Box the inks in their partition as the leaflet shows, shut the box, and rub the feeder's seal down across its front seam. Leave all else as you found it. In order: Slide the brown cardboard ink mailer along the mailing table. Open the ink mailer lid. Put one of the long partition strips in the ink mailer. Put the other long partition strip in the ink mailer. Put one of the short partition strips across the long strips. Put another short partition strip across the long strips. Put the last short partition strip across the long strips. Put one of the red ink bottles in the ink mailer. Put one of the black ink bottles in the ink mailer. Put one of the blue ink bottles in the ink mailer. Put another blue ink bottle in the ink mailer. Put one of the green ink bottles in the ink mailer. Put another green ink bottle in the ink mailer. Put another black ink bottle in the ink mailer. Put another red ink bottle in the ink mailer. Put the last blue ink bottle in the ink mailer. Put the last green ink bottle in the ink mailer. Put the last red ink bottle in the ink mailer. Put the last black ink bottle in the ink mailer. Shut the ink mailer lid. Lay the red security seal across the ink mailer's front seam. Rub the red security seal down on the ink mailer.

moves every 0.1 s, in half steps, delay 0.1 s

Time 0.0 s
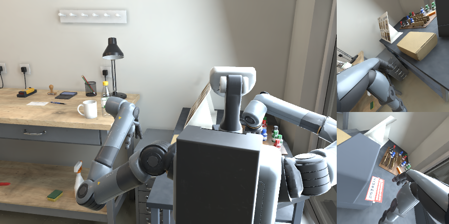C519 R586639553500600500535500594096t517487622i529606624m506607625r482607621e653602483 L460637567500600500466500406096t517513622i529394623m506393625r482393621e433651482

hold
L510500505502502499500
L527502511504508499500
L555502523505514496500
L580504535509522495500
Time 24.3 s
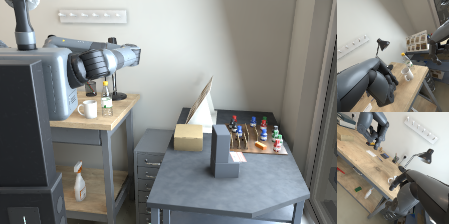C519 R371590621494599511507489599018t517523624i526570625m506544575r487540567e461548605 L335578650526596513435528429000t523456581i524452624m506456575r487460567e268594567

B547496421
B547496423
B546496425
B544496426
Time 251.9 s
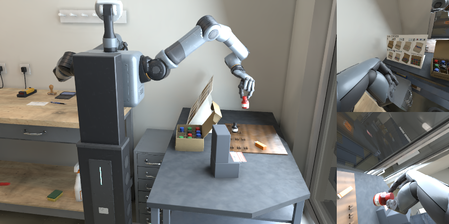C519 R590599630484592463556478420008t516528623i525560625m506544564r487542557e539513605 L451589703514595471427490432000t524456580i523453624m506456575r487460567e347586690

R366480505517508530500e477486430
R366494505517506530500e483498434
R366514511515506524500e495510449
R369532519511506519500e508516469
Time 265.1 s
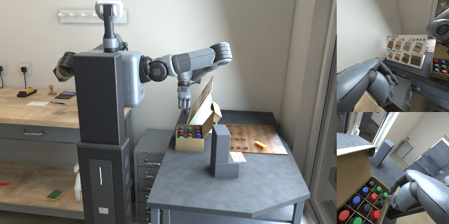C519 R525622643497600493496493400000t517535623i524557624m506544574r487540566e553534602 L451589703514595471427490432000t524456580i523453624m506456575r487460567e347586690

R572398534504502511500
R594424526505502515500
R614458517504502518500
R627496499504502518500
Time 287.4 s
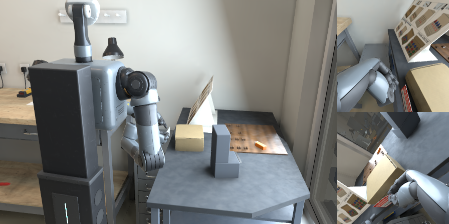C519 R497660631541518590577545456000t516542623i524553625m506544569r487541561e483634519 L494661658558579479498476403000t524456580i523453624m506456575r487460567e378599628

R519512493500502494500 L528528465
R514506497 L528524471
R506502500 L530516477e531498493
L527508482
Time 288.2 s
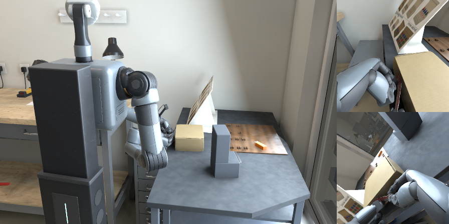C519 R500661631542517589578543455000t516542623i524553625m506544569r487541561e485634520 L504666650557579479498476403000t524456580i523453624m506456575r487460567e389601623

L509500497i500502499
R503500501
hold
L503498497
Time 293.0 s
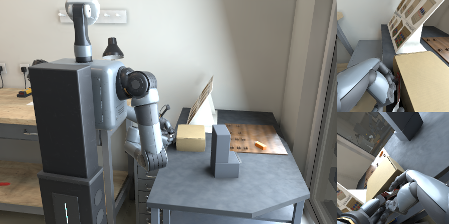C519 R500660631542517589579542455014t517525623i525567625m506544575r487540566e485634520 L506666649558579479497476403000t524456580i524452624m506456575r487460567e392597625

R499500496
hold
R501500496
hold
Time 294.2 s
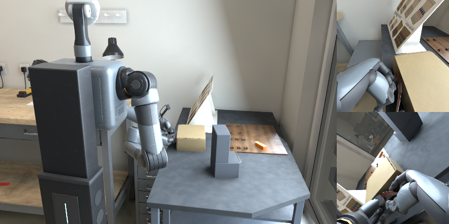C519 R500660630542517589579542455014t517525623i525568624m506544575r487540566e485634519 L506666649558579479497476403000t524456580i524452624m506456575r487460567e392597625

hold
R499500498
R499500496 Li500502499
R499500492
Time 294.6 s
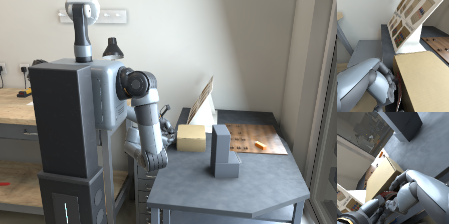C519 R500660630542517589579542455014t517525623i525568624m506544575r487540566e485634518 L506666648558579479497476403000t524456580i524453624m506456575r487460567e392597625

R498500488
R495500480 Li500499500
R493500475
R495500479
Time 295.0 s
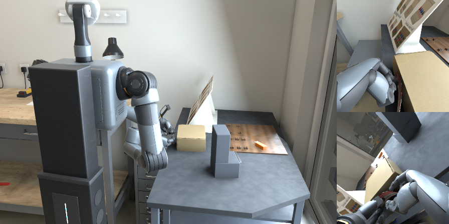C519 R499660627542517589579542455014t517525623i525568624m506544575r487540566e485633515 L506666648558579479497476403000t524457581i523453624m506456575r487460567e392597625

hold
hold
hold
hold
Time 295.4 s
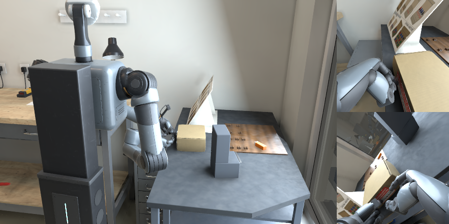C519 R499660625542517589579542455014t517525623i525568624m506544575r487540566e485633514 L506666648558579479497476403000t524457581i523453624m506456575r487460567e392597625

hold
hold
hold
hold
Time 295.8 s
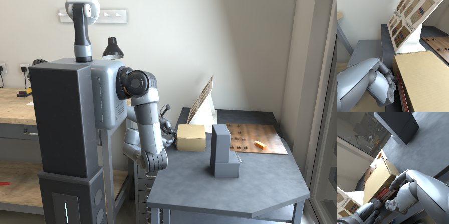C519 R499660625542517589579542455014t517525623i525568624m506544575r487540566e485633514 L506666648558579479497476403000t524457581i523453624m506456575r487460567e392597625

hold
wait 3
R498480501510502522500t500504500i500497500
R499460504518504545500
R501450508521504560500
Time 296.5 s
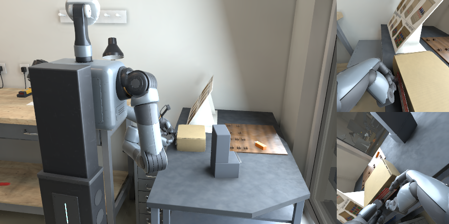C519 R498656625540518590570557457011t517528623i525566624m506544575r487540566e484633512 L506666648558579479497476403000t524457581i523453624m506456575r487460567e392597625

R506448511523504570500
R517456513522502575500t501512497i499489497m500500498r500500498e520494491
R526468518519500578500t500499500i500499500m500500501r500500501e575488501
R531478523515498579500t500508498i499492498m500500499r500500499e577484502
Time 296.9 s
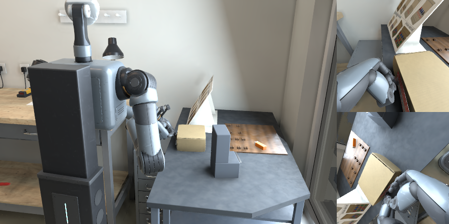C519 R502646629529524593520593470002t517533622i525560623m506544574r487540566e488631510 L506666648558579479497476403000t524457581i523453624m506456575r487460567e392597625

R533482522514496580500t499495502i500504502m500500501r500500501e568480499
R533482520513500578500t500503500i500498500m500500499r500500499e547486502
R535482520508504578500t500495501i501505501m500500501r500500501e522498513 L498498501500502500500
R541488519502512578500i500503501e504508530 L492494503500504500500
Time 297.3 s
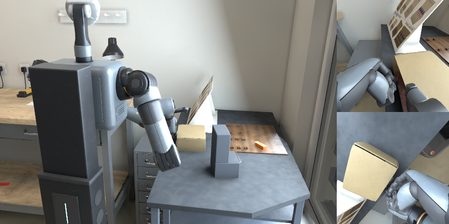C519 R510642634515529595464591478004t517532623i525561624m506544574r487540566e498629511 L506666648557579478496476403000t524457581i523453624m506456575r487460567e392597625

R547494517496520578500e502512546 L487488507501504502500
R550500516486528573500 L491480512499504503500
R552504514477536566500 L501474515
R555506510468540560500 L503480509
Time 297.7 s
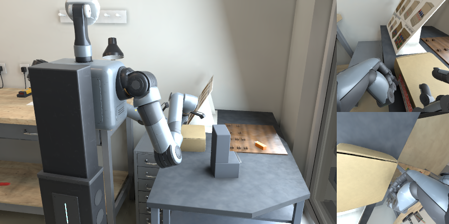C519 R519643636517545588423562483007t517530623i525563625m506544575r487540567e499631523 L504662651556579477495475403000t524457581i523453624m506456575r487460567e390594627

R554510508464540555500
R543518506470530542500
R529526504480520526500
R513524502489510512500e498502518
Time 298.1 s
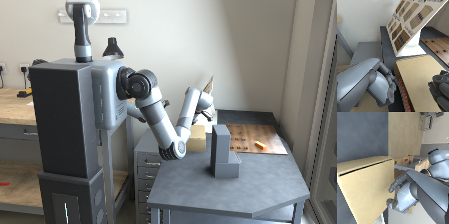C519 R529648637517569571405530493007t517530623i525563625m506544575r487540567e503630534 L505661651556580477495475403000t524457581i523453624m506456575r487460567e390593628

R504516499
R500512500
R500512500
hold
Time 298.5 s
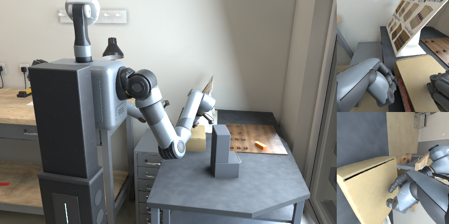C519 R529650637516569571405529494006t517530623i525561625m506544575r487540567e502631535 L504661651556579477495475403000t524457581i523453624m506456575r487460567e390593628

R502508499
hold
Ri500503500
hold
Ri501504501
L503502501
hold
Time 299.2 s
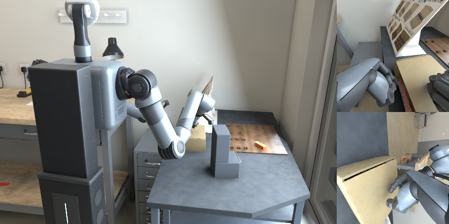C519 R529650637516569571405529494006t517530623i525561624m506544575r487540567e502631535 L504661651556579477495475403000t524457581i523453624m506456575r487460567e390593628

Ri501505502
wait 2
Ri501506501
L504502501
L509502501
Ri501506502 L511502500501498497500
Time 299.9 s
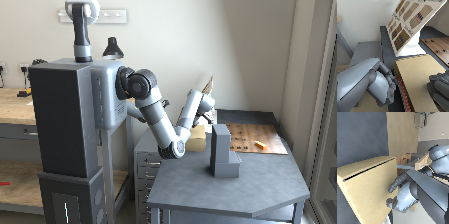C519 R529650637517569571405529494007t517530623i525562624m506544575r487540567e502631535 L505662651556579477495475403000t524457581i523453624m506456575r487460567e391594627

L511502500
Ri501507502 L508504499
hold
R502508499498500501500 Li500498501
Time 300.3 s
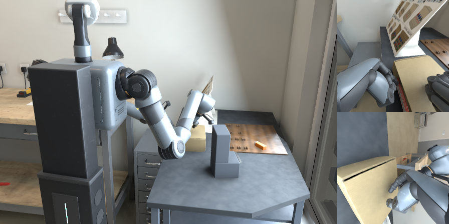C519 R529650637517569571405529494006t517530623i525562625m506544575r487540567e502631535 L506662651557579478495476403000t524457581i523454623m506456575r487460567e392594626

hold
hold
Ri501508502 L504500488
Ri501509502 L503500478
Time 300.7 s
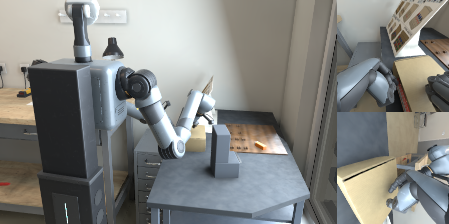C519 R529650637516569570404529494006t517530623i525562625m506544575r487540567e502631535 L506662651557579478496476403000t524456581i523453624m506456575r487460567e392595626

L503500471
L502500470
L504498469i500502499
Ri501510501 L502498470
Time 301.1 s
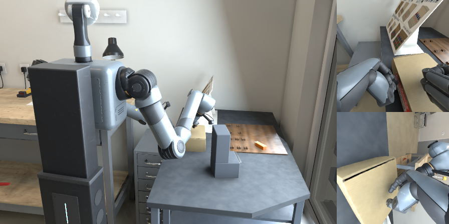C519 R529650637516569570404529494007t517530623i525562625m506544575r487540567e502631535 L506662645557579478496476403000t524456580i524451624m506456575r487460567e390596626

L503498471
L503500471
Ri501509502 L502500470i500501500
L502498470
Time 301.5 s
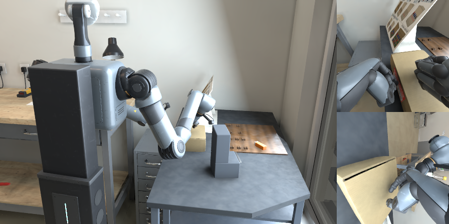C519 R529650637517569570404529494007t517530623i525563624m506544575r487540567e502631535 L506662640557579478496476403000t524456581i524453624m506456575r487460567e390598625

L502498470e502500499
L502500470
Ri501510502 L503504473
L503510478
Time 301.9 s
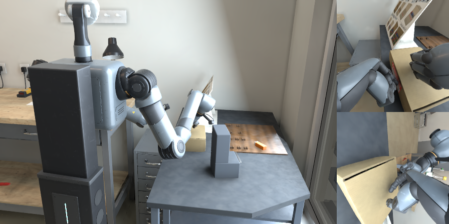C519 R530650637517569570404529494007t517530623i525563624m506544575r487540567e503631535 L505662634557579478496476403000t524456581i524452624m506456575r487460567e389598625

Ri501510503 L504516486i500502499
L506520492
L505512496
Li500499500
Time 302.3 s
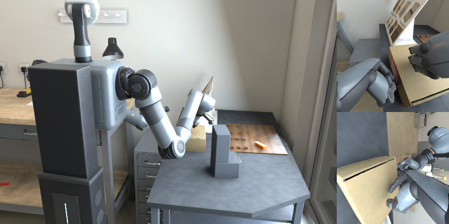C519 R530649637517569571404529494007t517530623i525563625m506544575r487540567e503631535 L505664632557579478495476403000t524457581i523454623m506456575r487460567e390600624

hold
hold
L507504508i500498500
L509504520
L509502526
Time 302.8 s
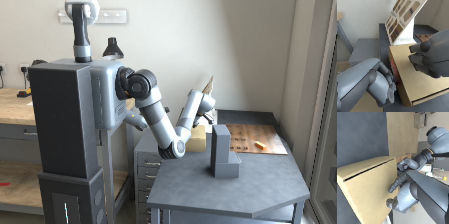C519 R530649637517569571405529494007t517530623i525562625m506544575r487540567e503631535 L505665633557579478495476403000t524457581i523455623m506456575r487460567e390600624

Ri501511501 L510500528
L509500531e508490504
L510502528e508488504
Ri501511502 L508502529
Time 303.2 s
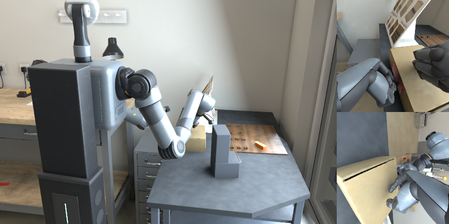C519 R530650637517569571405529494007t517530623i525563625m506544575r487540567e503631535 L506665639557579478495476403000t524457581i523455623m506456575r487460567e391598624

L509500526i500496501
L509500531
L508502529i500496501
L508502529i500495501
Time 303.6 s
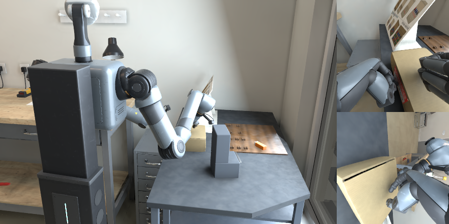C519 R530650637517569571405529494007t517530623i525563625m506544575r487540567e503631535 L506665645557579477495476403000t524457581i523455623m506456575r487460567e392598625

L507502527
L509506525i500495501
L507512519i501494501
L506516511
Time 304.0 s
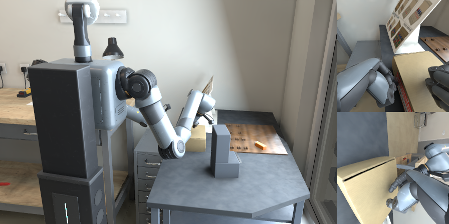C519 R530649637517569571405529494007t517530623i525563625m506544575r487540567e503631535 L507666650557579478495476403000t524457581i523455623m506456575r487460567e393597624

L505520502i501494501
L506514498i501493502
hold
Li501493502
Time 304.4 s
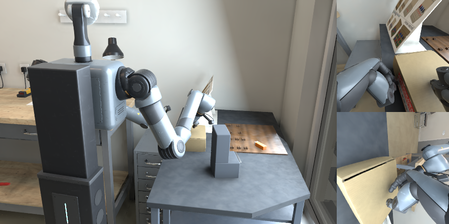C519 R530649637517569571405529494007t517530623i525563625m506544575r487540567e503631535 L507669650557579478495476403000t524457581i524452624m506456575r487460567e394599623

hold
hold
L505502490i501493502e503496501
L505502479e501498502
L505502473i501494501
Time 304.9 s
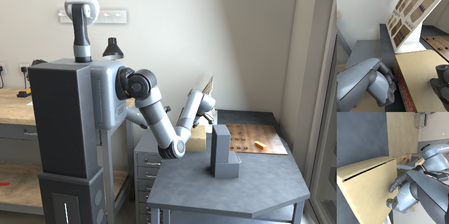C519 R529650637517569570405529494007t517530623i525563625m506544575r487540567e503631535 L506669649557579478496476403000t524456580i524449625m506456575r487460567e393598624

L506500468
L505498466
L504498464i500498500
L506500462i500500499
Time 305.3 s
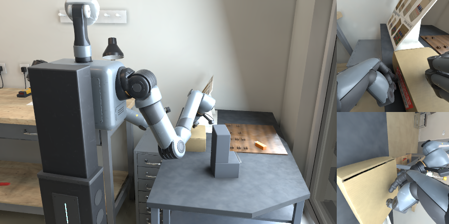C519 R529650637517569570404529494007t517530623i525563625m506544575r487540567e503631535 L506668644557579479496477403000t524456580i524443627m506456575r487460567e392600623

L506500462i500502499
L506498468i500502499
L506498468i500503499e502500499
L504498469i500503498e502500499
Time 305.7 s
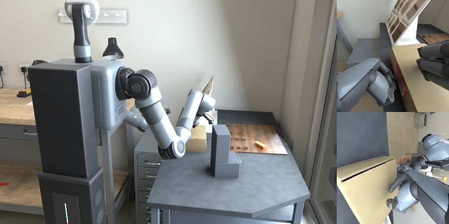C519 R530649637517569570404529494007t517530623i525563625m506544575r487540567e503631535 L506668637557579478496476403000t524456580i524449625m506456575r487460567e391601623

L504500469i500502499e499504496
L503504473i500501499e502506495
Ri501510502 L505510477i500500499
Ri501510503 L505516483
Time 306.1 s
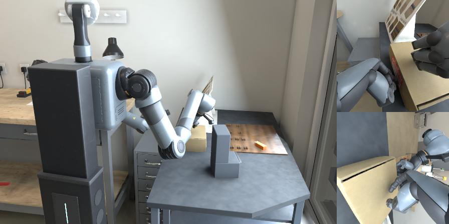C519 R530649637517569570404529494007t517530623i525563625m506544575r487540567e503631535 L506670632557579478496476403000t524456581i524452624m506456575r487460567e391602622

L505518490i500499500
L505514496i500498500
hold
Li500497500
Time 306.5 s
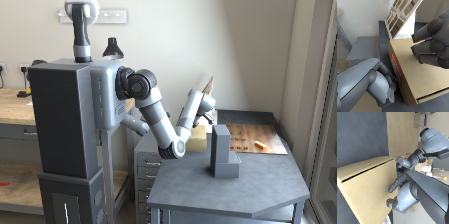C519 R529649637517569570404529494007t517530623i525563626m506544575r487540567e503631535 L506671631557579478495476403000t524456581i523453624m506456575r487460567e391603621

Ri501511501 Li500496500
hold
L508502510i500496501
L509502520i500495501
L509502526i501493502
L509500526
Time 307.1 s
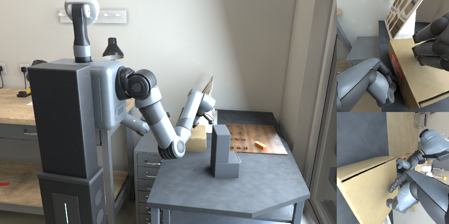C519 R530649637517569570404529494007t517530623i525563625m506544575r487540567e503631535 L506672634557579477495476403000t524457581i523454624m506456575r487460567e392603621

Ri501511501 L508500529
L510500528i501492502
L510500528e510490503
Ri501511502 L509500526i501492502e510488503
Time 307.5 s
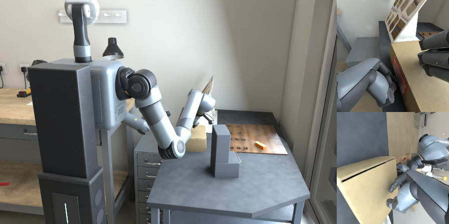C519 R530650637517569570405529494007t517530623i525563624m506544575r487540567e503631535 L506672639557579477495476403000t524457581i523453624m506456575r487460567e393601621

L507500527i501492502e509492501
L507500527i501491502e509494501
L508500529
L509500526
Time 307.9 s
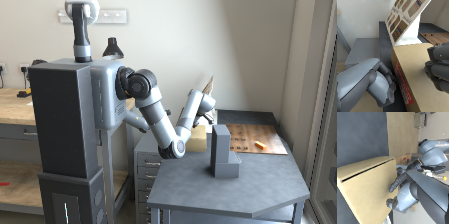C519 R530650637517569571405529494007t517530623i525564624m506544575r487540567e503631535 L507672645557579478495476403000t524456581i524452624m506456575r487460567e394600622

Ri501510503 L509500525i501491502
L508500523
L507500514
hold
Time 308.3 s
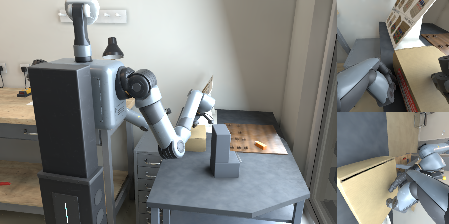C519 R530649637517569571405529494007t517530623i525563625m506544575r487540567e503631535 L507672650557579478495476403000t524456581i524451624m506456575r487460567e395599622

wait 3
Li501491502
Li501491502
Li501491502
Ri501511501 Li501491502
L505498502i501491502
L500488506i501491502
Ri501511502 L495472510
L496454512e485474524
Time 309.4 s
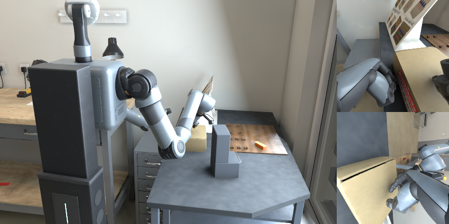C519 R530650637517569571404529494007t517530623i525564625m506544575r487540567e503631535 L507670650557579478495476403000t524456580i524448625m506456575r487460567e394598623

L500448511i500502499e489468523
L505462507i500505499
L510484503
Ri501510502 L509504501i500502499
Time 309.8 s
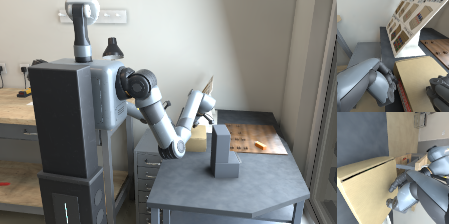C519 R530649637517569571404529494008t517530623i525564625m506544575r487540567e503631535 L507661652557579478495476403000t524456580i524451624m506456575r487460567e393594626

R498510501 L506516500
Ri501510502 L506526498
L506530498i500498501
L505530496
